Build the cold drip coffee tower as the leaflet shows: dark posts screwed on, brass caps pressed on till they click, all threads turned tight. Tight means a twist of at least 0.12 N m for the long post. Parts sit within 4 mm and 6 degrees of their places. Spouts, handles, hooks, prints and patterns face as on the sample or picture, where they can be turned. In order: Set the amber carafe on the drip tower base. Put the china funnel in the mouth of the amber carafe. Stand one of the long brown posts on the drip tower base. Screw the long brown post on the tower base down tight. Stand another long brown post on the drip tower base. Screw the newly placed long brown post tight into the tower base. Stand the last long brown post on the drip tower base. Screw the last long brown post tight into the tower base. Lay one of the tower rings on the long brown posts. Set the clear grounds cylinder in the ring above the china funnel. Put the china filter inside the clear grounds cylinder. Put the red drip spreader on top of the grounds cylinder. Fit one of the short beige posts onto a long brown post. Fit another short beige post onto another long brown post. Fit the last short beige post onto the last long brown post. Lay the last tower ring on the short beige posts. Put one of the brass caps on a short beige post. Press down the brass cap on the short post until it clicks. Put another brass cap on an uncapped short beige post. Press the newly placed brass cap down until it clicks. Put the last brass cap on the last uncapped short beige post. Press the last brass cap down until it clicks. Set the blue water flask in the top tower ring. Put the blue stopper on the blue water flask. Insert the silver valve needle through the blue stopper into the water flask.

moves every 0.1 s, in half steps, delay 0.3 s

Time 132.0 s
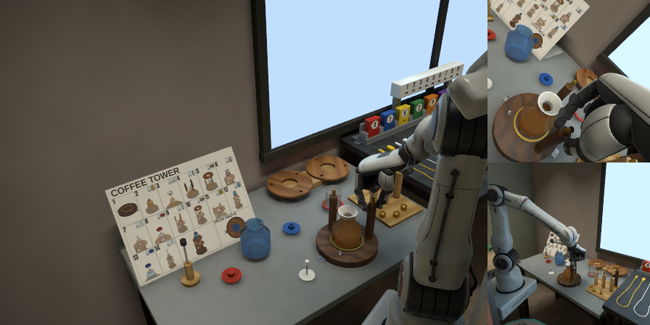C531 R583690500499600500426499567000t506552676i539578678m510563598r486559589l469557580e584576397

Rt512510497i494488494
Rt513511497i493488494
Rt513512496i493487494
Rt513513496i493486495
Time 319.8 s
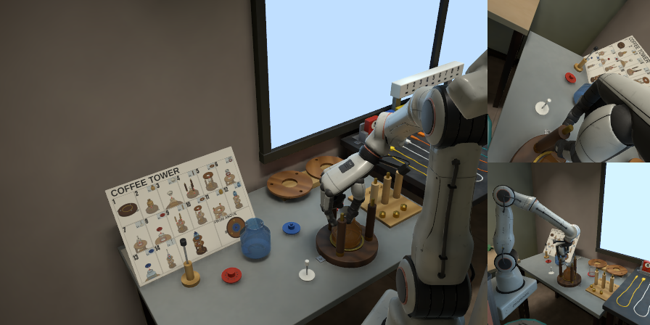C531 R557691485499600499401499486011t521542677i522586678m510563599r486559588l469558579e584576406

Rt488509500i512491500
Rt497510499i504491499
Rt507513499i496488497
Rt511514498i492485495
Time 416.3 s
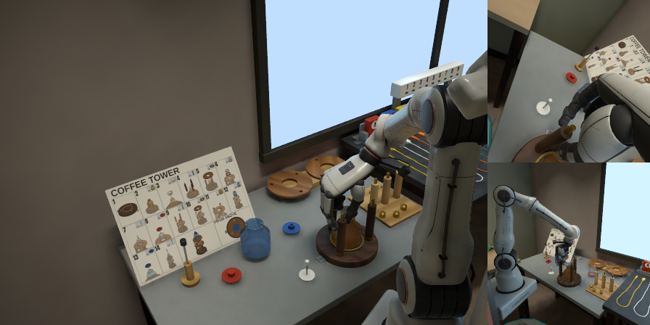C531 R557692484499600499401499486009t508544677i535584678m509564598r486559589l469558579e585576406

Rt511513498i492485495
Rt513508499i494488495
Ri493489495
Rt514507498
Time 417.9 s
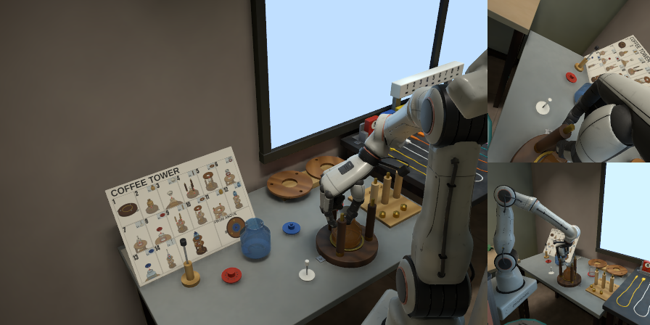C531 R557693484499600499401498485012t520541677i523586678m509564598r486559589l469558579e585576407

Rt490509500i509492500
Rt499510500i501491499
Rt509513499i495487497
Rt512514498i492484495
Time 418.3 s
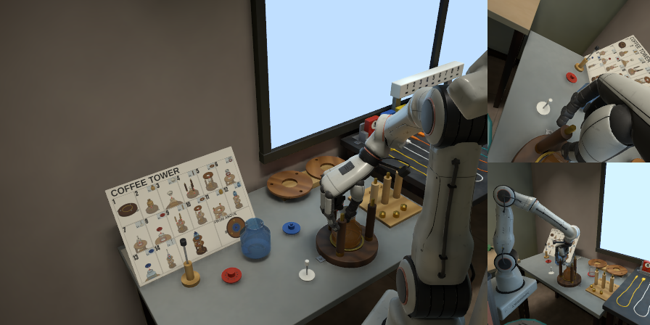C531 R557693484499600499401499486007t505545677i538582678m509564598r486559589l469558579e585576407

Rt513508499i494488496
Rt513507499i494489495
Rt514508499i494489495
Rt514508497i493488494
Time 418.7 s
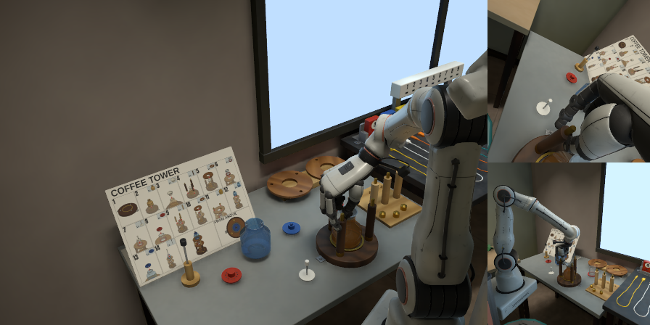C531 R557693484499600499401498486000t506553677i537578679m509564598r486559589l469558579e584576407

Rt515509497i494488494
Rt516509497i494487494
Rt516510497i495487495
Rt516510497i496486495
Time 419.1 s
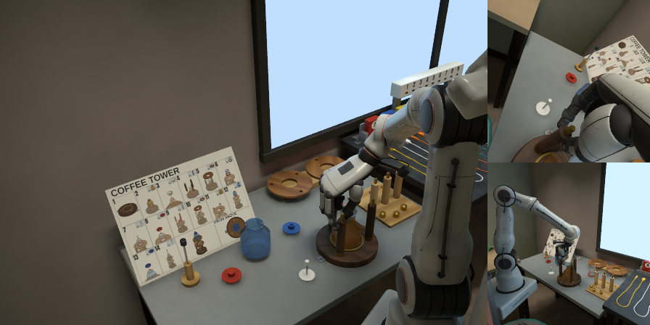C531 R556693485499600499401498485000t509552676i532581678m509564598r486559589l469558579e584576407

hold
Rt510492501i498504500
Rt508489502i499507501
Rt507490502i500507501
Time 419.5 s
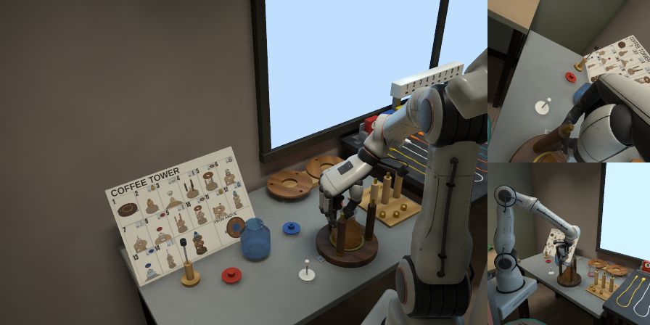C531 R556693485498600499401498485000t512552675i524581678m509564598r486559589l469558579e584576407

Rt498497500i505503500
Rt490502500i511499500
Rt485506500i514495500
Rt486508500i512493500
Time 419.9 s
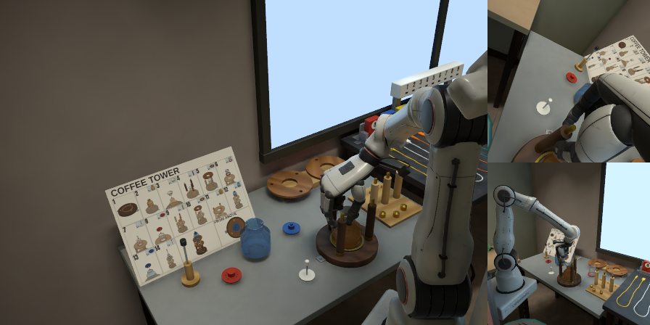C531 R557693484499600499401498485014t520541677i523587678m509564599r486559589l469558579e585576407

Rt495509500i505491499
Rt505512499i497488497
Rt512515498i493485495
Rt514508499i493488496
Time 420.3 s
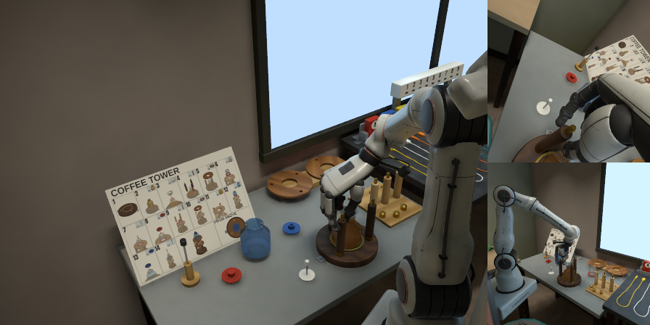C531 R557693484499600499401499486005t503547677i539581678m509564598r486559589l469558579e585576407

hold
Ri493488496
Rt513508498i493488495
Rt514509497i493488494
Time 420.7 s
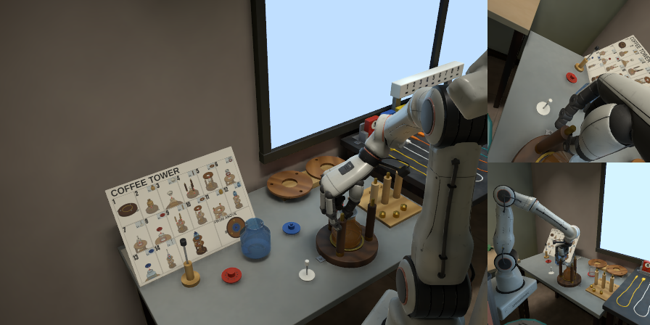C531 R557693484499600499401498485000t507552677i537578678m509564598r486559589l469558579e584576407

Rt516509497i494487494
Rt516510497i495487494
Rt516510497i496487495
Ri497487495
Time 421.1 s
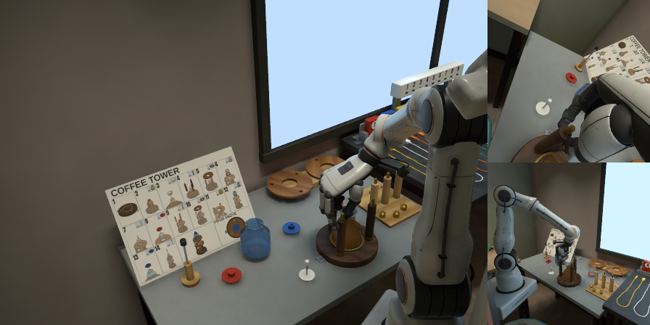C531 R556693485498600499401498485000t509551676i531581678m509564598r486559589l469558579e584576407

Rt510493501i497503500
Rt509490501i498506500
Rt508490501i500507500
Rt500496500i502504500
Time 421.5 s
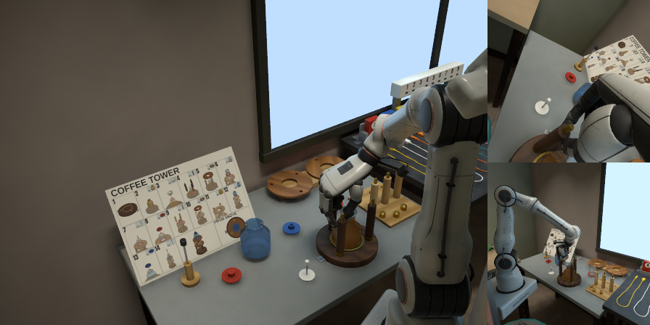C531 R556693485498600499401498485000t512551675i523581677m509564598r486559589l469558579e584576407

Rt492500500i508501500
Rt486505500i514496500
Rt485509500i514492500
Rt492509500i508492500
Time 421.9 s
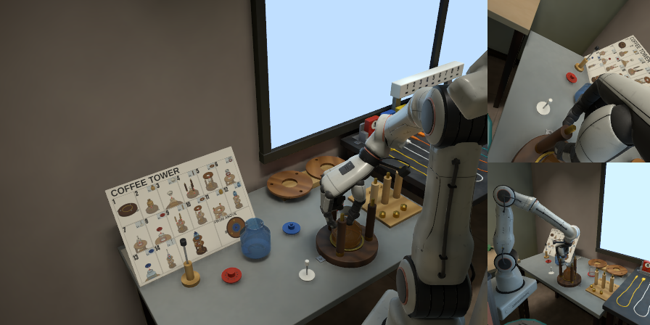C531 R557693484499600499401499486015t519540676i524588678m509564598r486559589l469558579e585576407

Rt501511500i499490499
Rt510513499i494486497
Rt512514498i492484495
Rt513508499i494488495
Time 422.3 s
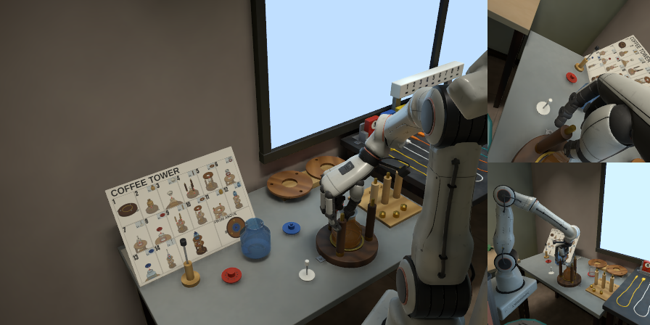C531 R557693484499600499401499486002t504549677i540580678m509564598r486559589l469558579e585576407

Ri494489495
Rt514508499i494489495
Rt514508498i493488495
Rt515509497i493488494
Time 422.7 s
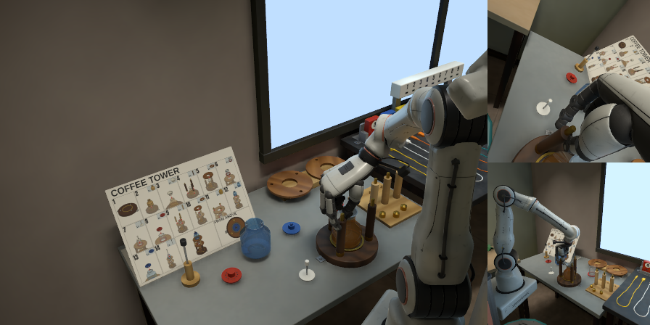C531 R557693484499600499401498485000t507552677i537578678m509564598r486559589l469558579e584576407

Rt516509496i493487494
Rt516510496
Rt516510497i497486495
Ri499487495
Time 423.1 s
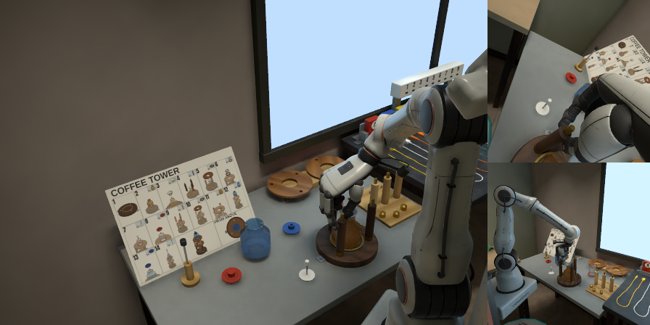C531 R556693485499600499401498485000t509551676i529581678m509564598r486559589l469558579e584576407

Rt510492502i498504500
Rt508488502i499508501
Ri501507501
Rt497497500i506503500
